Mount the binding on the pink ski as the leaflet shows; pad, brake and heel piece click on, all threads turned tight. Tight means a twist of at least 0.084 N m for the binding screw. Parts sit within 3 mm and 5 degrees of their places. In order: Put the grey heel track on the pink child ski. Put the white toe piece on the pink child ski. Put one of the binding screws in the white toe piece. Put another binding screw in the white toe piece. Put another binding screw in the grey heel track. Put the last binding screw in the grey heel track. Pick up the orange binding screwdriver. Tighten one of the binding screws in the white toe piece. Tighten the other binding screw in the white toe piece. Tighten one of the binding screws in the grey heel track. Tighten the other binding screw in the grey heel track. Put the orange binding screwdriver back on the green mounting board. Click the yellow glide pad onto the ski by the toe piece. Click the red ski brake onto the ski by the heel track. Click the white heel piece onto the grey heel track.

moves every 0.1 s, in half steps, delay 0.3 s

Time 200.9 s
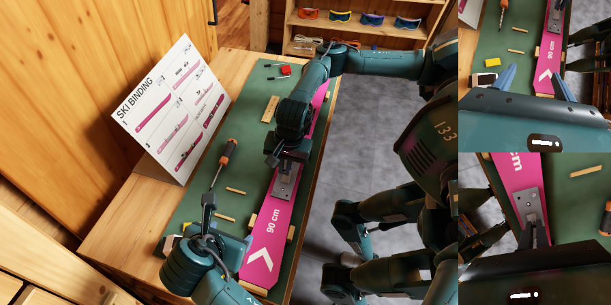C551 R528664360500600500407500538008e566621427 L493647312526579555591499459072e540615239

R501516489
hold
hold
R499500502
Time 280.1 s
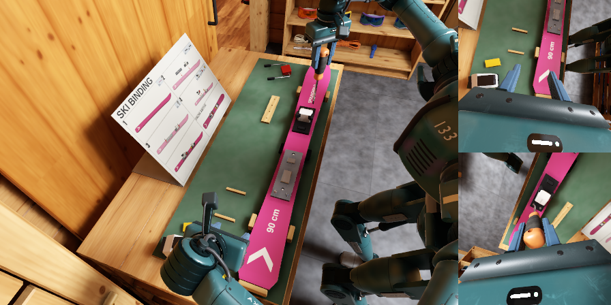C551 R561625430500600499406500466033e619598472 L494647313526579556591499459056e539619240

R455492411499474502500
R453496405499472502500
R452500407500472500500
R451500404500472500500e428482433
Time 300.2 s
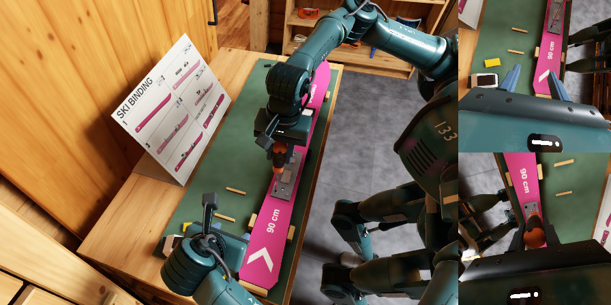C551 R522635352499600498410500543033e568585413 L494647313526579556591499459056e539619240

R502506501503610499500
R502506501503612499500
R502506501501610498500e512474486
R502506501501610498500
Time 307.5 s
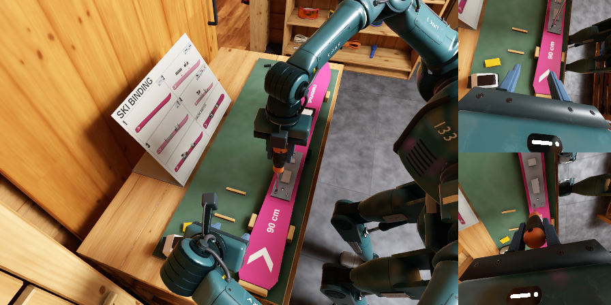C551 R522634352501600501597499476033e576569402 L494647313526579556591499459056e539619240

R500500500499390502500e492516516
R500500500500390500500
R500500500500388500500
R498500499498390499500
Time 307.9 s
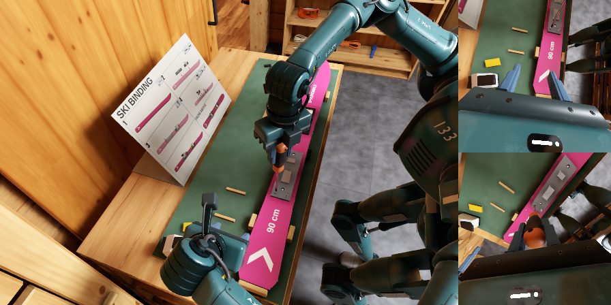C551 R522634352500600500584500554033e573573407 L493647313526579556591499459056e539619240

R498500499498390499500
R498500499499390502500
R501500498499388502500
R501500498500388500500
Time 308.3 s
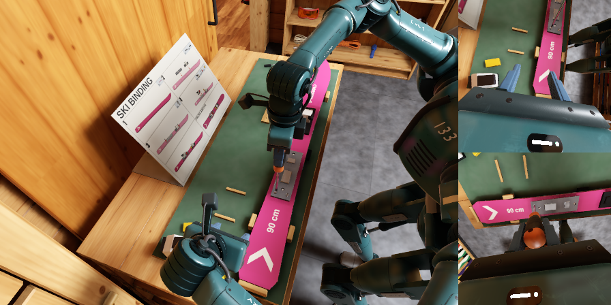C551 R522634352500600500517500599033e571578410 L493647313526579556591499459056e539619240

R500500500500390500500
R500500500500390500500e495514506
R501500498497388501500
R501500498498388499500
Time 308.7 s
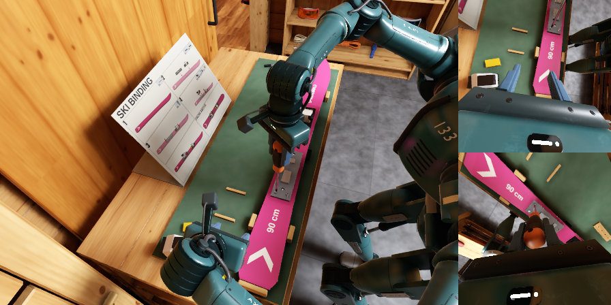C551 R522634352499600499439501579033e569583412 L494647313526579556591499459056e539619240

R500500500500390500500
R500500500499390502500
R503500499500390500500
R503500499500390500500
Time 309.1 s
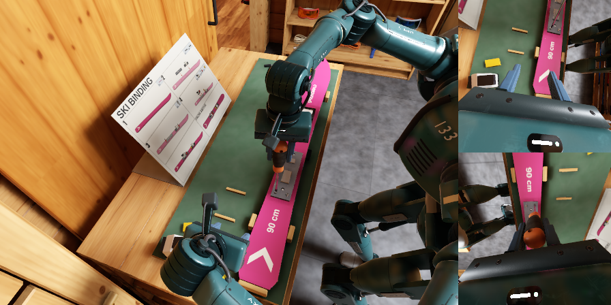C551 R522634352500600498400501509033e567587413 L494647313526579556591499459056e539619240

R500502500500394500500
R500508500500418500500
R500514500500448500500
R501510498500474500500
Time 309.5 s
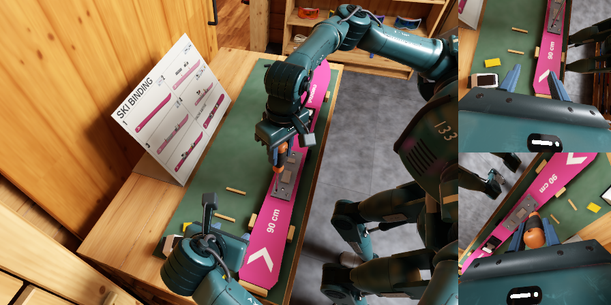C551 R522634352501600498426500433033e565591413 L494647313526579556591499459056e539619240

hold
hold
R500506500500540500500
R500506500500578500500
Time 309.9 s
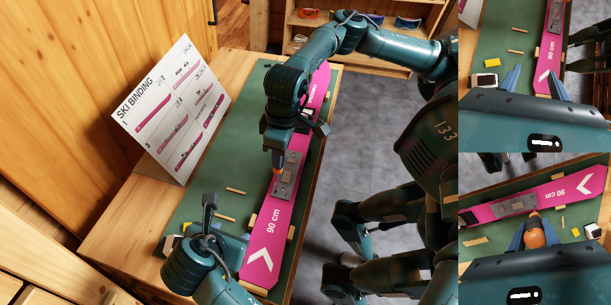C551 R522636352502600499461499408033e565593413 L494647313526579556591499459056e539619240

R500506500500594500500e505486503
R500506500500596500500
R497506501501598498500
R497506501501598498500
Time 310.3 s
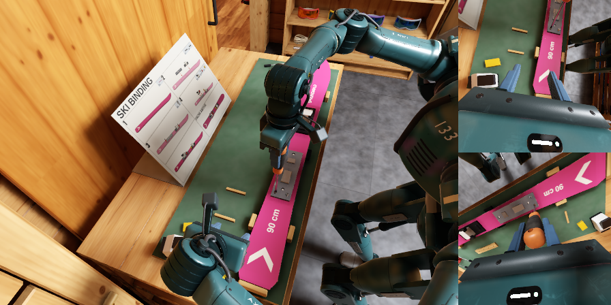C551 R522636352501600498438499422033e565592413 L494647313526579556591499459056e539619240

R499506502500596500500
R500506500500596500500
R499506502500596500500
R499506502501598498500e508480497
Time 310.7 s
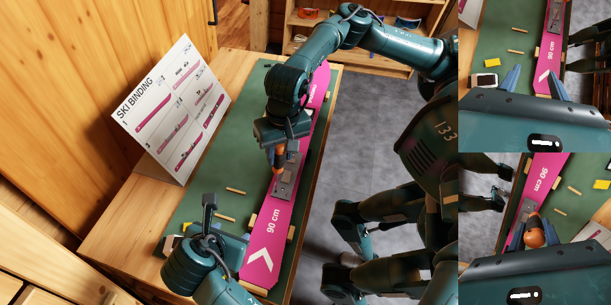C551 R522636352501600498402500480033e566589413 L494647313526579556591499459056e539619240

R499506502501598498500
R500506500501590498500
R500506500501558498500
hold
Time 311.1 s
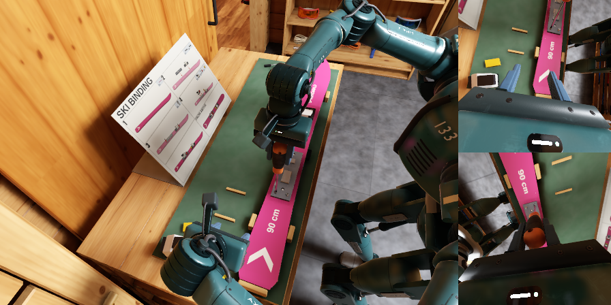C551 R522636352499600498413501549033e567586413 L494647313526579556591499459056e539619240

hold
R502506501500504500500
hold
hold
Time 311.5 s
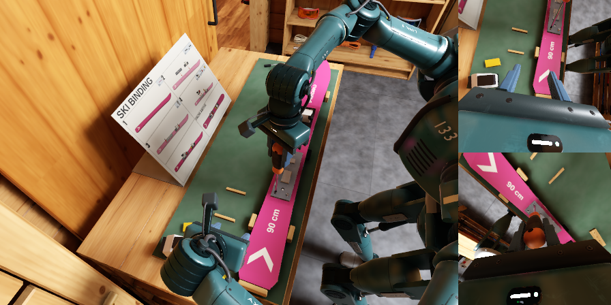C551 R522636352499600499440501580033e568583412 L494647313526579556591499459056e539619240

R498506499501514498500
R498506499501522498500
hold
R500506500498508499500
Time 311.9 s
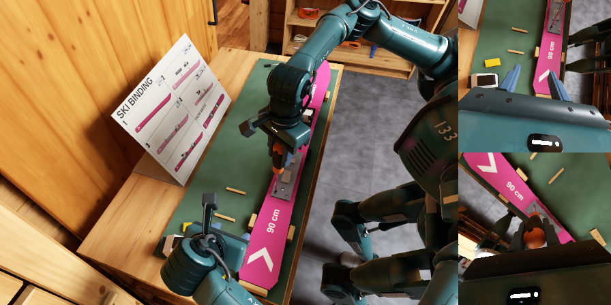C551 R522636352499600499440500580033e568583412 L494647313526579556591499459056e539619240

hold
hold
R500496500500488500500
R500490500500468500500
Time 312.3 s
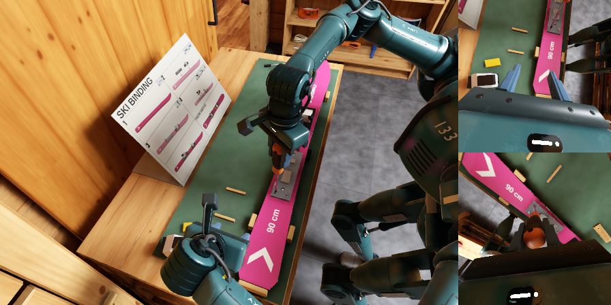C551 R522636352499600499447500585033e568583412 L494647313526579556591499459056e539619240

R500486500498436499500
R500492500498406499500
R500496500500392500500
R501496498500390500500
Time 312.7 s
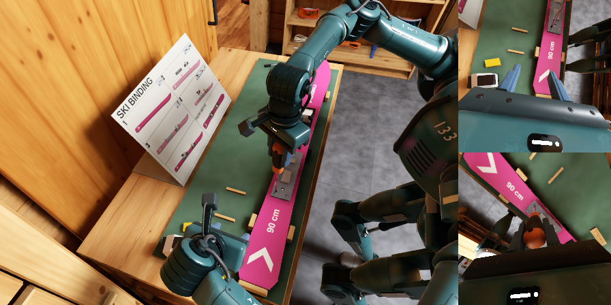C551 R522635352499600499438501578033e568583412 L493647313526579556591499459056e539619240

R501496498499390502500
R500496500499390502500
R500496500500390500500
R503496499500392500500
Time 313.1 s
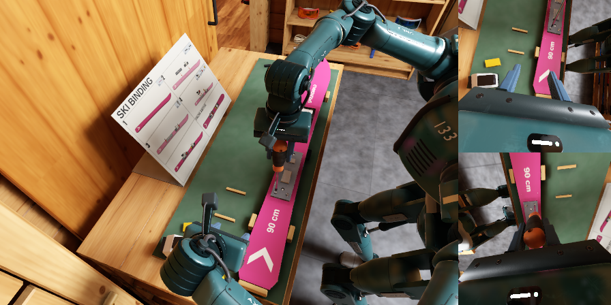C551 R522633352501600498401501514033e567587412 L493647313526579556591499459056e539619240

R501496498500390500500
R503496499500396500500
R516496495500436500500e501498503
R530496488500476500500e505490507
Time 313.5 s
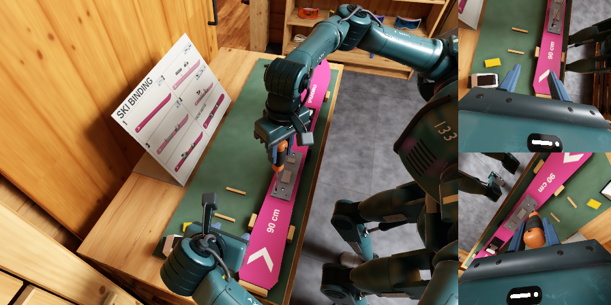C551 R522633352501600498422500438033e566590413 L493647313526579556591499459056e539619240

R536496486
R530500488
R519500494
hold
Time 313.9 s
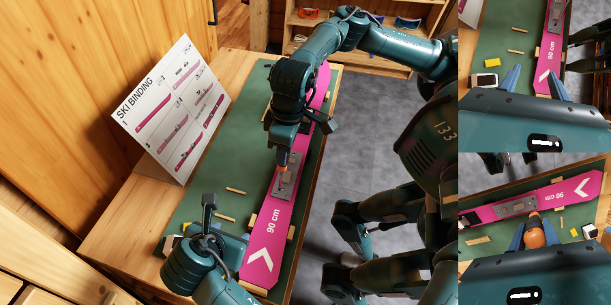C551 R525632351502600499461499408033e566591413 L493647313526579556591499459056e539619240

hold
hold
R498502499
R498506499
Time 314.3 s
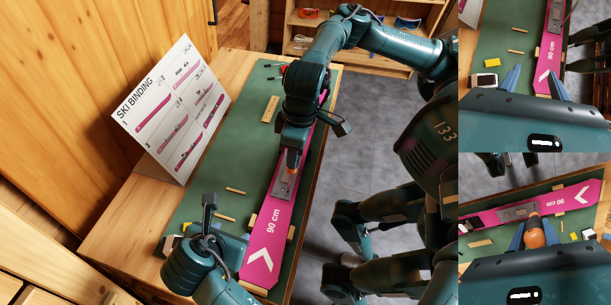C551 R530632349502600499461500408033e566590414 L493647313526579556591499459056e539619240

R500508500
R500508500
R500510500
R500510500499508502500
R500506500500546500500
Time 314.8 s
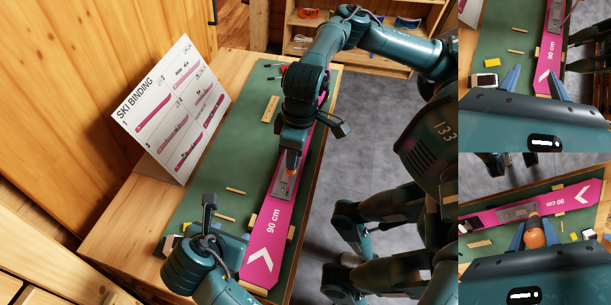C551 R529633349502600499461500408033e566591414 L493647313526579556591499459056e539619240

R498506499500578500500
R498504499500560500500
R500504500499524502500
hold
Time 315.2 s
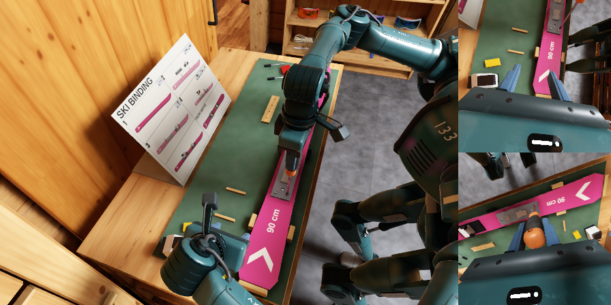C551 R530634349501600499449499414033e566591414 L494647313526579556591499459056e539619240

hold
R498504499500544500500
R498504499500588500500
R497504501500606500500
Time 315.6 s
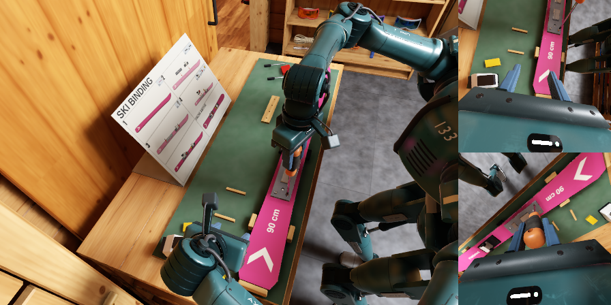C551 R530634349501600498427499431033e566590415 L494647313526579556591499459056e539619240

R497504501500606500500e509478500
R497504501500606500500
R500504500500608500500
R500504500502608501500
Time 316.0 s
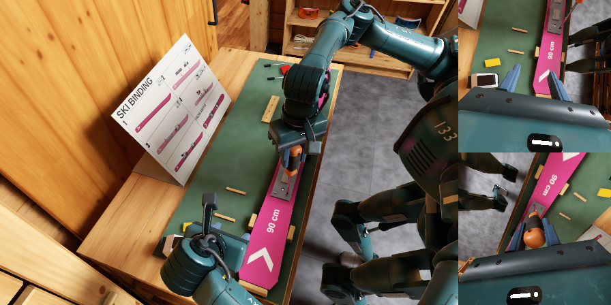C551 R529634349501600498403500476033e567588415 L494647313526579556591499459056e539619240

R500504500500606500500
R499504502500608500500
R500504500500608500500e512470488
R500504500500608500500
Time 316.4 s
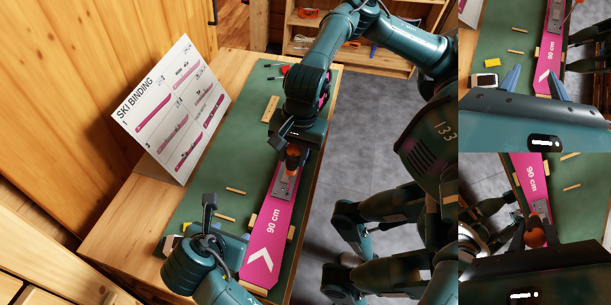C551 R529634349499600498415501552033e569583414 L494647313526579556591499459056e539619240

R500504500502608501500
R500504500501606498500
R500504500501606498500
R500504500500606500500
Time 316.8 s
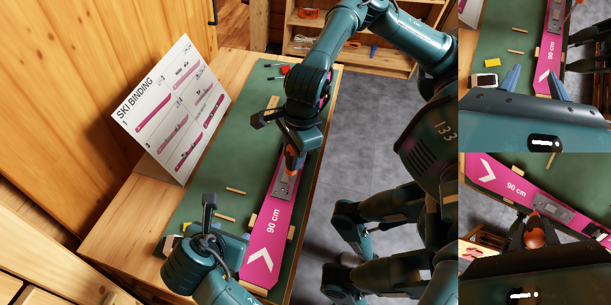C551 R529634349499600499479501598033e572577412 L494647313526579556591499459056e539619240

R502504501500608500500
R501504498501608498500e517472475
R501504498501608498500
R501504498501606498500
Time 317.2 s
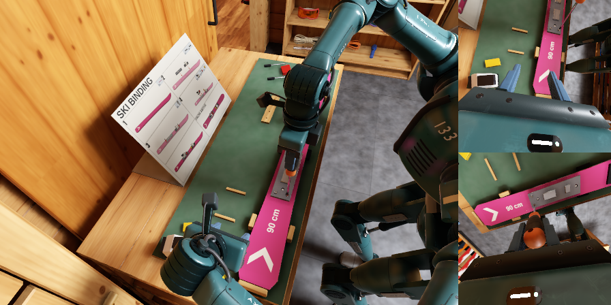C551 R529635349499600500554501584033e574572409 L494647313526579556591499459056e539619240

R503504499500606500500
R503504499500606500500
R501504498501598498500
R501496498501546498500
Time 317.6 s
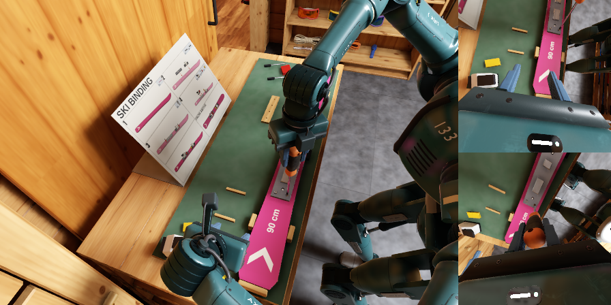C551 R529635349500600500598500519033e578566405 L494647313526579556591499459056e539619240

R501488498500486500500
R500488500500436500500
R499494502500406500500
R499500502500392500500
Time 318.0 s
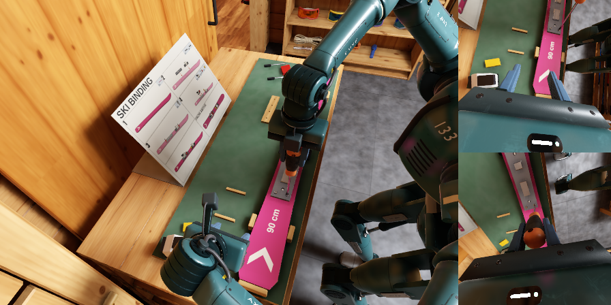C551 R530635349501600500591499459033e581563400 L493647313526579556591499459056e539619240

R499500502499390502500
R498500499499390502500
R500500500500390500500
R498500499500390500500
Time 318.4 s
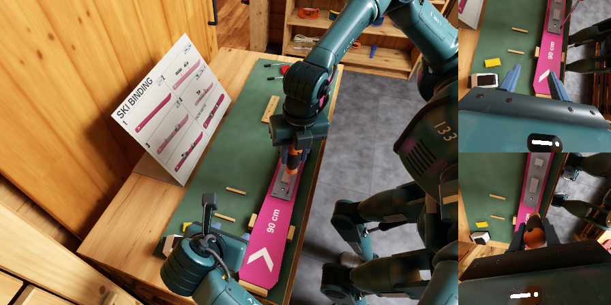C551 R530633349501600501598499520033e578566405 L493647313526579556591499459056e539619240

R498500499499390502500
R500500500499390502500
R500500500500390500500e489520513
R500500500500390500500
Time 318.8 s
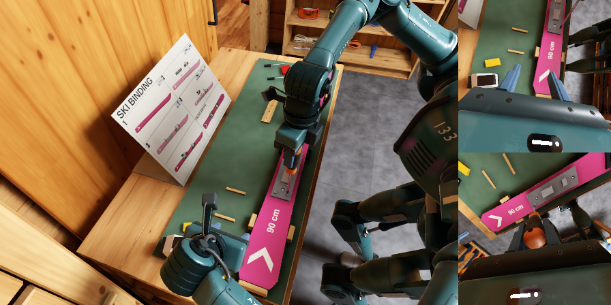C551 R529633349499600500552500585033e574572409 L493647313526579556591499459056e539619240

R499500497500390500500
R501500498499388502500
R501500498499390502500
R500500500500390500500
